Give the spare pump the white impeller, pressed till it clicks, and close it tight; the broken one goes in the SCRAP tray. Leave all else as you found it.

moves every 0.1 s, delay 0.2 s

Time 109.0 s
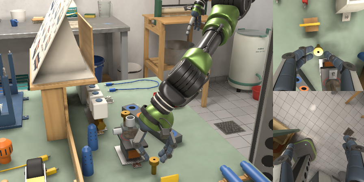C523 R588595699487599511552497585126t500425646i512574647m488574647e630536626 L513619425499600502401499487027t500523645i512478647m488478646e575528491

L484453530499494499500t500501501m500499501
L477467541500494499500
L472480548500494499500t500501500m500499500
L469491552500494500500
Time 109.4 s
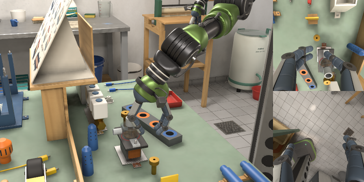C523 R588595699487599511552497585126t500425646i512574647m488574647e630536626 L508603434499600500402500480029t500524646i512477647m488477647e580532503

L469498553500494500500
L471504550500494500500
L475509544
L484515529500497500500
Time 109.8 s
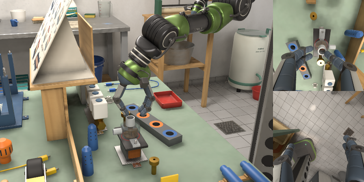C523 R588595699487599511552497585126t500425646i512574647m488574647e630536626 L497601452500600500404500473030t500524645i512477647m488477646e581534510

L493519514
L499515503
hold
hold
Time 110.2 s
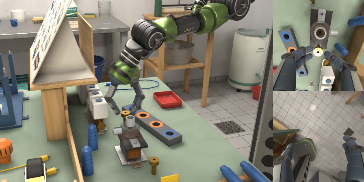C523 R588595699487599511552498585126t500425646i512574647m488574647e630536626 L493607460501600500404501470030t500524645i512477647m488477646e580534512

hold
hold
L498500513
L497501522
L510501519
